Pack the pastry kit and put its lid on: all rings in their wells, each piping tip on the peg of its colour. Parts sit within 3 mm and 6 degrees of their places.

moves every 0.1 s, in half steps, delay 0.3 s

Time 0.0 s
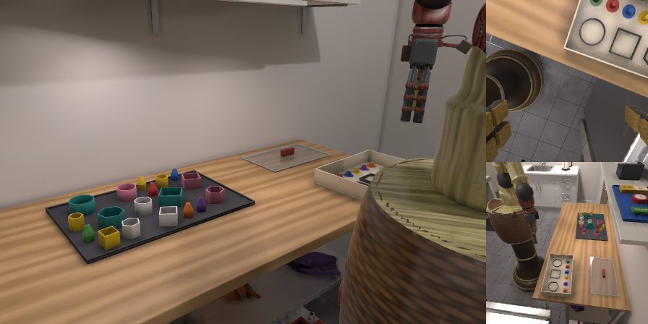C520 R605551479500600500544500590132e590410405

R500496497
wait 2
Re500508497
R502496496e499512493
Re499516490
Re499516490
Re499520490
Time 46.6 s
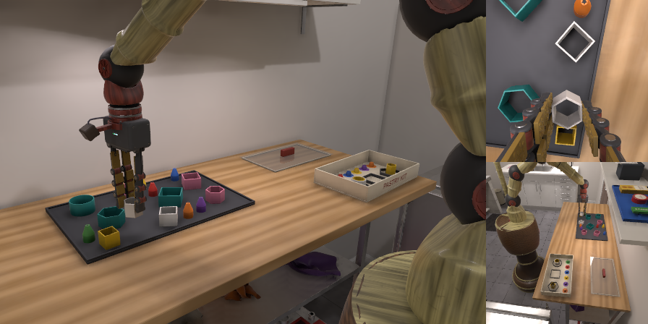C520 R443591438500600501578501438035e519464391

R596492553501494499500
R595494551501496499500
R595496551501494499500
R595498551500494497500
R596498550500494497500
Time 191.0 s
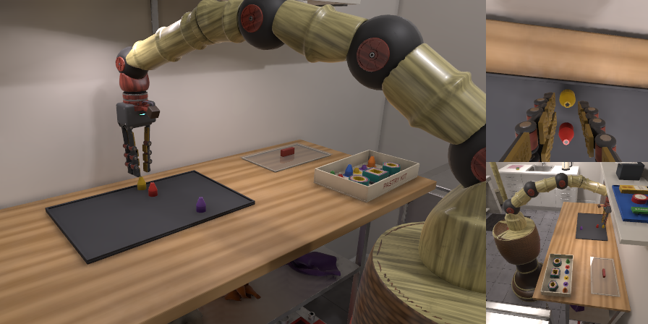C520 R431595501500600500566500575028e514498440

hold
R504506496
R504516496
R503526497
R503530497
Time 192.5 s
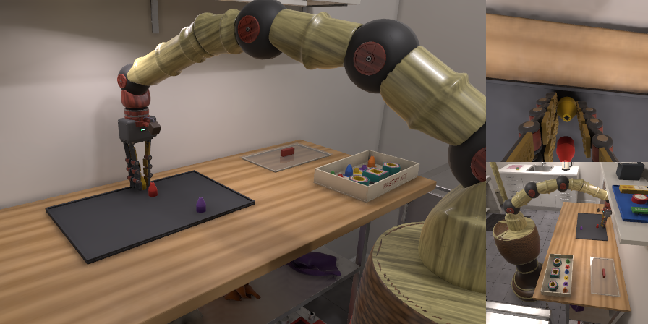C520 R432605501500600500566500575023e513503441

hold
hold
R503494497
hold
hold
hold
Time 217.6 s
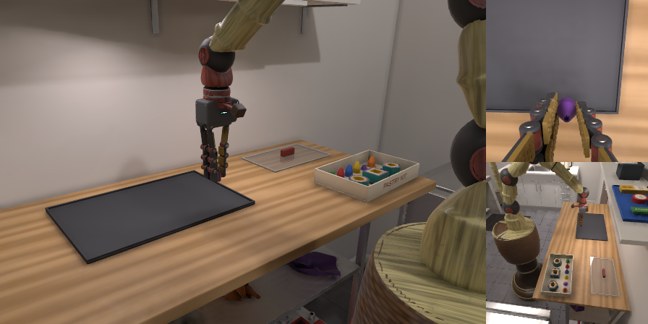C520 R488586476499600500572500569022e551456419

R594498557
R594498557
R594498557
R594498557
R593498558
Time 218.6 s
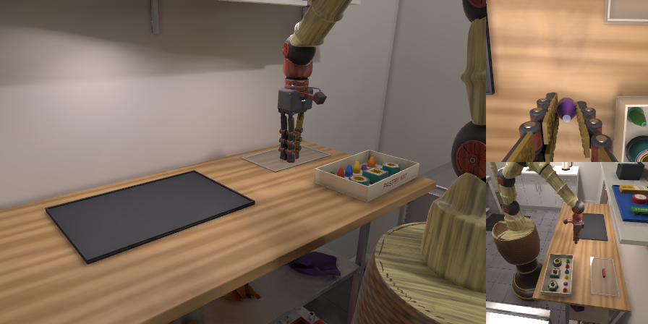C520 R539585509499600500572501569022e572454430

R594498557
R594498557
R593500555
R593502555
R592504557
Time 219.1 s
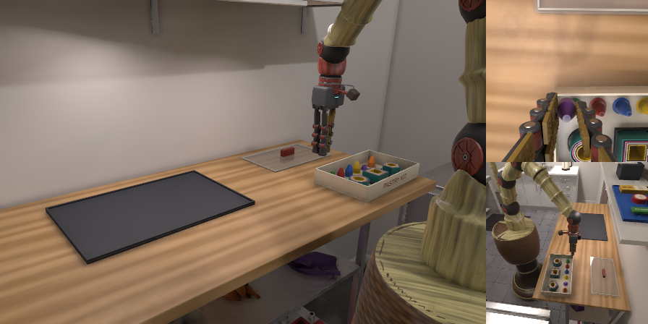C520 R564585525499600500572501569022e582456439

R590506555
R585510549
R576514544
R561516536
R547516527
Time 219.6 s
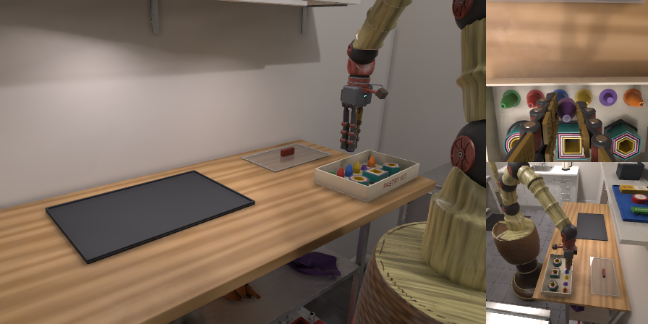C520 R589587541499600499572501569022e592463450

R531514518
R520510509
R510506502
hold
hold
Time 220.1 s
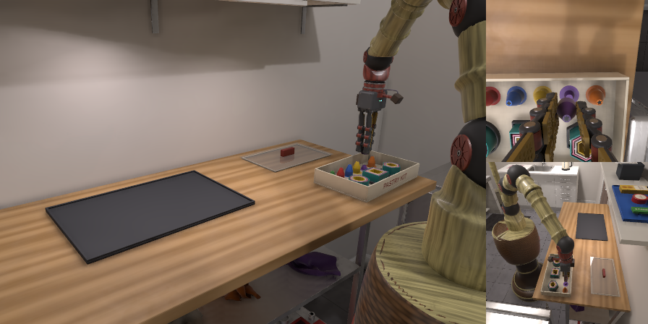C520 R602591549500600500572501569022e599470458

hold
hold
R500496497
R500496494
hold
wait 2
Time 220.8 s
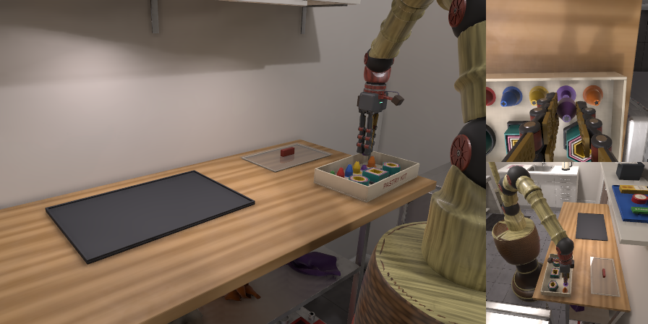C520 R603593550500600500572500569022e599471458

R501510499
R501524499
R500534497
R500536497
R500534497
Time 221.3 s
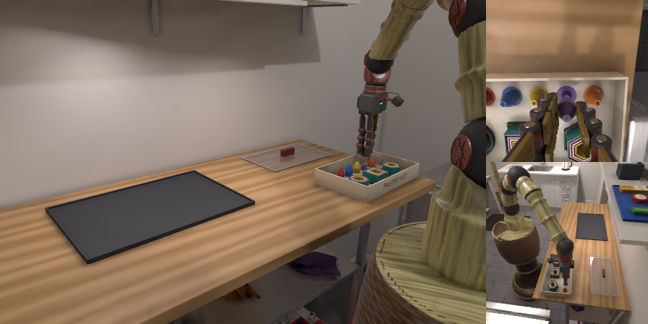C520 R603595550500600500572500569022e599471459

R500526497
R500516497
R502510496
hold
hold
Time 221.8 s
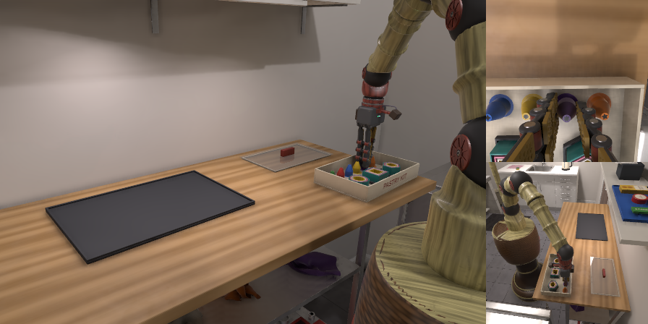C520 R603604550500600500572500569022e599475462

hold
R500498497500500500510
R500498497500500500506
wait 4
R502484496
R502466496
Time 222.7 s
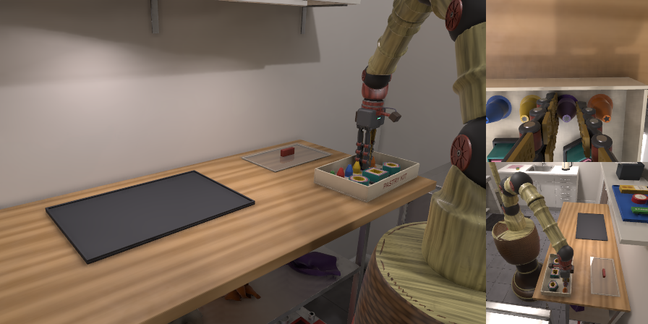C520 R603605550500600500572500569023e599476463

R500448497500502500500
R497436500500508500500
R487440507500518500497
R471454513500528500500
R460472521500534500500
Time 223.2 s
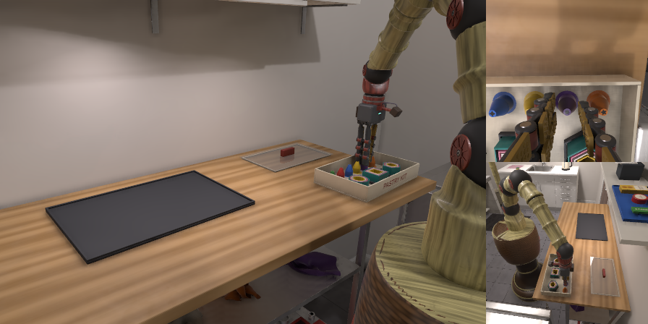C520 R603600549500600500573500569028e599473461

R454480524500536500500
R453486523499536501500
R453488523501536501500
R453492523501536501500
R453492523500536500500
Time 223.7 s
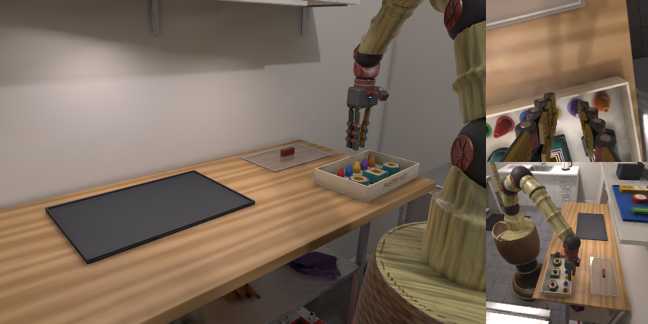C520 R595589554500600500588500547027e595472460

R451494524500536500500
R452496525501536501500
R451496524501534501500
R453494523500534500500
R453496523500536500500
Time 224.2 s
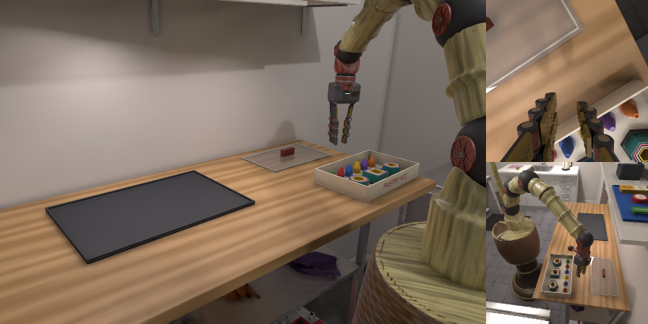C520 R581588561500600500599500515025e589476465

R454498524503536500500
R453500523503536500500
R451500524500536500500
R451502524500536500500
R453508523501534501500
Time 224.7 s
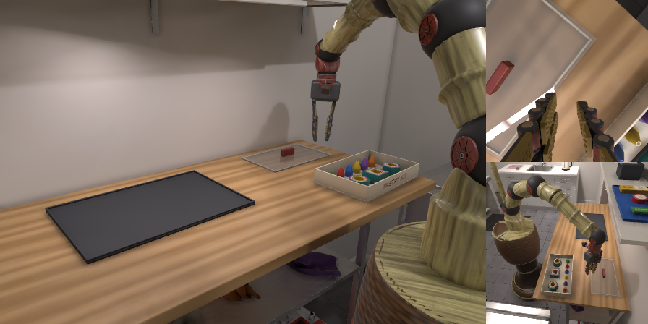C520 R569588568500600500599500484025e582483470

R455508523501534501500
R455512520501536501500
R458514520501534501500
R464518517500530500500
R470516515501526499500
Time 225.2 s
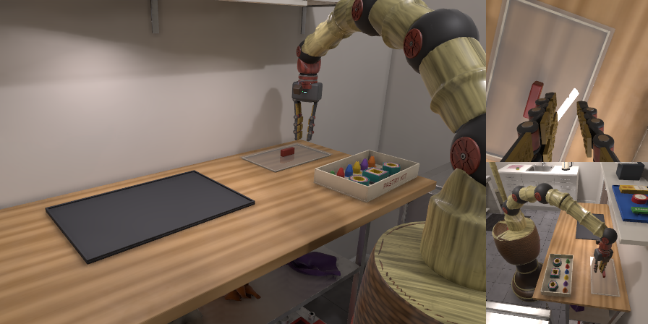C520 R554590576500600500586499449025e575493476

R477516508503522500500
R487510504501516501500
R493508501501510501500
R497504500501506501500
hold
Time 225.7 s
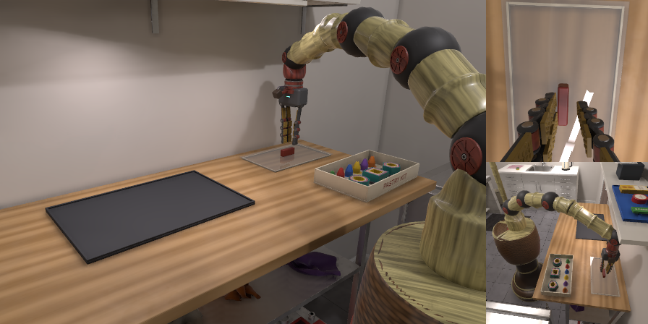C520 R544596581501600500569499427025e570504481

hold
hold
hold
hold
R500496494
hold
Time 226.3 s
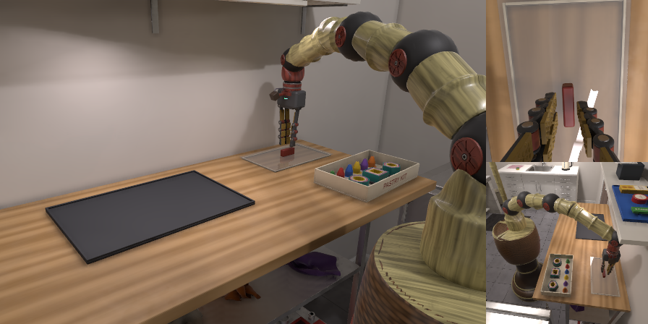C520 R543597582500600500565500424025e569506481

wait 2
R500506492
R498516489
R499522490
R499520496
R500518497
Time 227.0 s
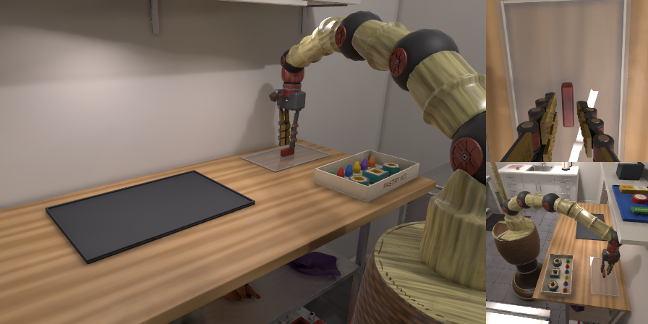C520 R543598581500600500565500424025e569506481

R502514496500500500482
R502508496
R502502496
hold
hold
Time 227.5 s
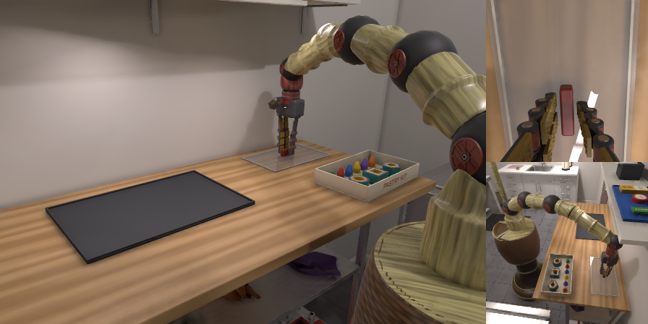C520 R543605581500600500565500424025e569508482

hold
hold
hold
hold
R502478496
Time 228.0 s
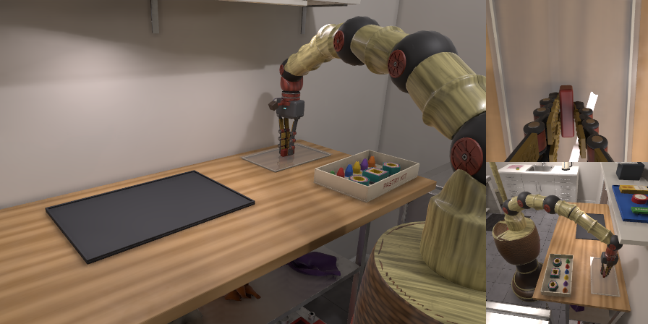C520 R543605581500600500565500424016e569508482

R502458496
R502430496
R504416493
R519412479
R539424460
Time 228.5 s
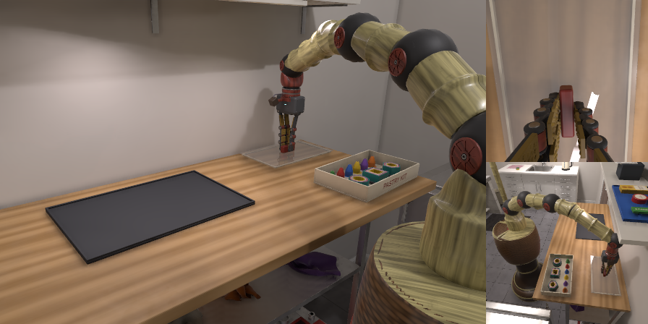C520 R543600581500600500565500424015e569506481

R558444442
R570464432
R575482427499498499500
R576488429
R575494427
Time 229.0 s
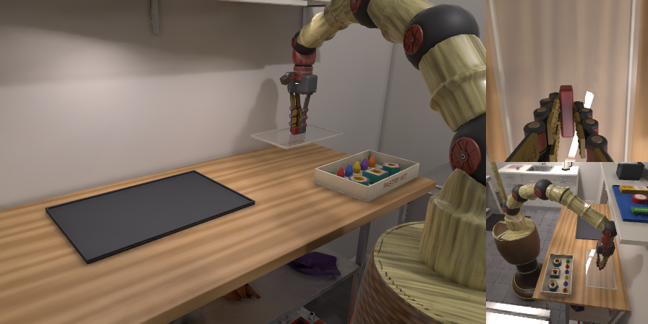C520 R552582572500600501565501424015e574488473

R575494427
R575496427
R576496429499498501500
R575502427
R572506430
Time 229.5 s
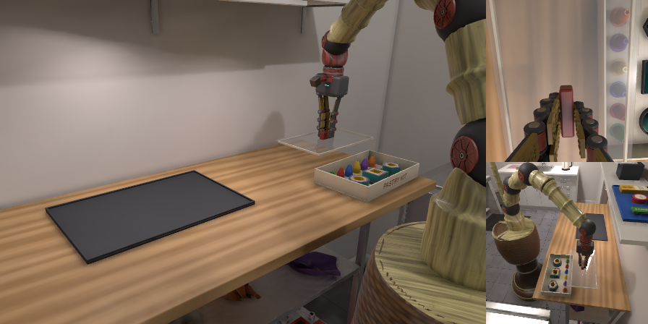C520 R573581553500600501566501425015e584469458

R564510437
R556512445
R545516458499498499500
R535516467
R523512475
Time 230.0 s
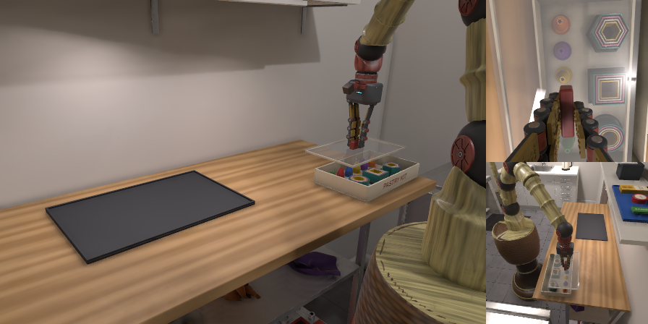C520 R592584535499600501566501425015e594460446

R515508483
hold
R502496496
hold
hold
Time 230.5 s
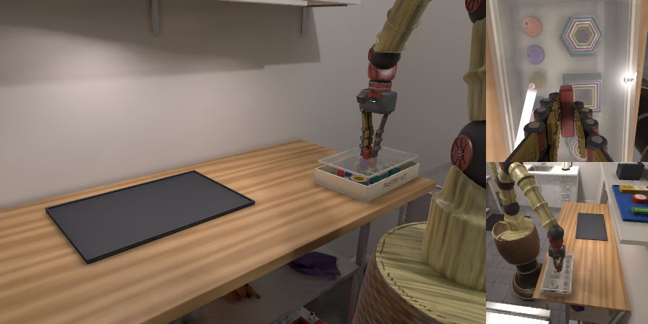C520 R599589529500600500567500426015e597458443

hold
R500504497
R500514497
R500516497
R501510499501500499500
R502506496
R502506496
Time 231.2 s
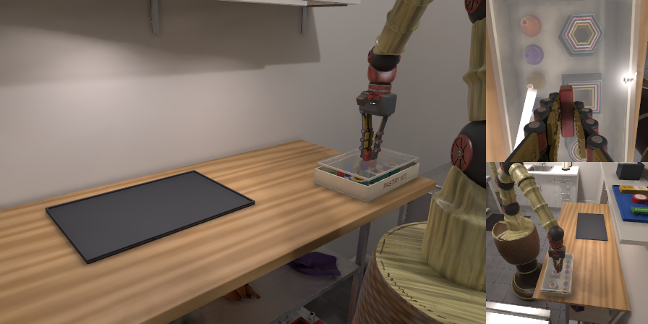C520 R599591529500600500567500426015e597459444

R500504497
R500504497
R500502497
R500500497
hold
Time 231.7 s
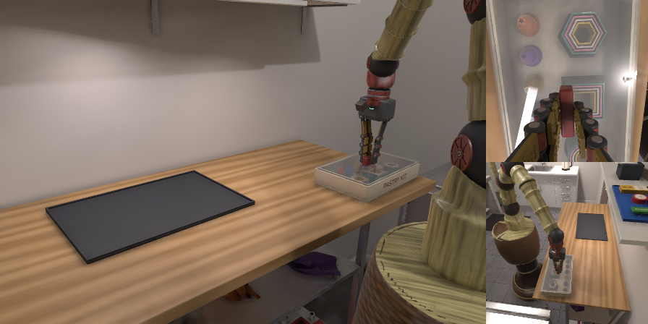C520 R599594529500600500567500426015e597460445

hold
R502500496500500500514
hold
hold
hold
hold
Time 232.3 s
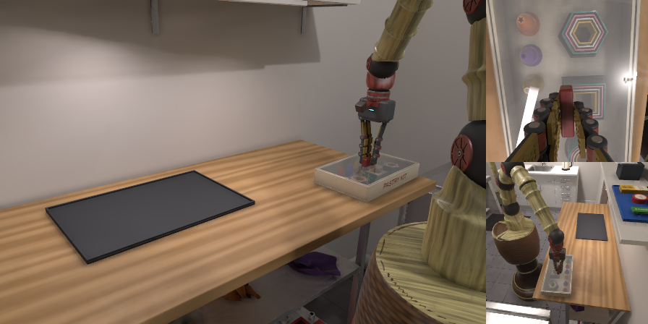C520 R599595529500600500567500426015e597461445

hold
R500486497
R500466497
R501452480500500500540
R500448450
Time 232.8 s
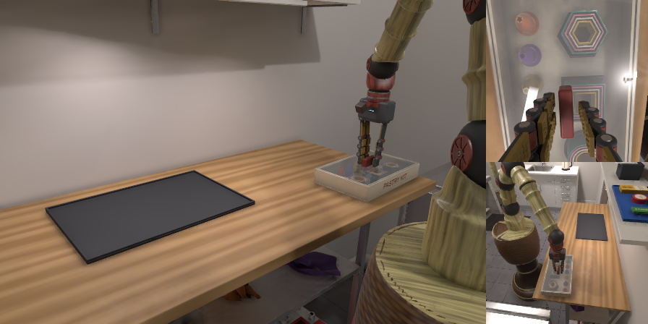C520 R599595529500600500567500426030e597461445

R498452422
R498462401
R498474398
R499482408
R499488429
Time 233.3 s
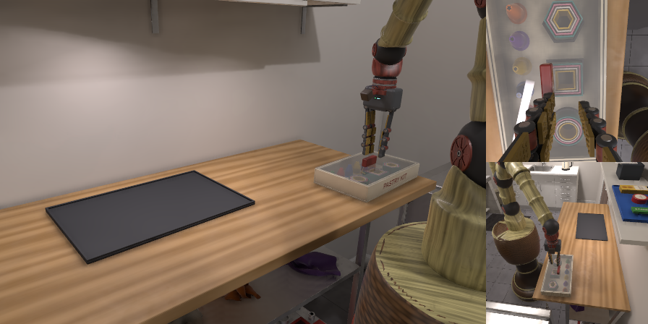C520 R599584517500600501567500426031e597453434

R499492449
R501494469
R502494484
hold
hold
